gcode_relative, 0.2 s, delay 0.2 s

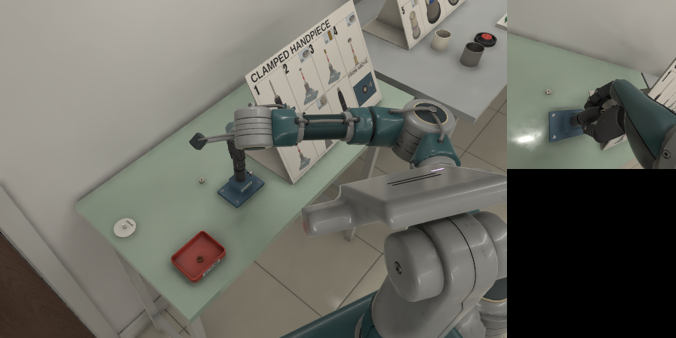R 581 -29 115, 0 1 -100, 98 -20 -1, 20, tips 14 29 124, 24 64 126, 7 65 125, -10 43 56, -22 41 51. Base. Camera -31 193 864, 59 -25 -77, -42 -91 -3

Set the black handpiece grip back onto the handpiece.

G91 G1 X0.5 Y0.5 Z-0.4 A-0.2 B-0.3 C-21.9 S5.7
